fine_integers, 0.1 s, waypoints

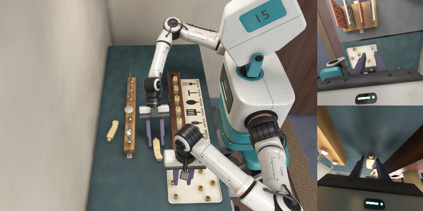R 424 74 20, -4 66 -75, -100 -6 0, 44. L 341 339 179, 0 0 -100, 100 0 0, 32. Base. Camera 438 804 1106, -2 -66 -75, -100 3 0
42388,7361,1987,-18637,17601,7036,4360,34079,33919,17932,-22233,-22190,11,3233,0,0,0

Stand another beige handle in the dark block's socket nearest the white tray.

42408,7405,1956,-18240,17231,7562,4360,34097,33934,17882,-22327,-22122,3,3233,-25,-2,-1
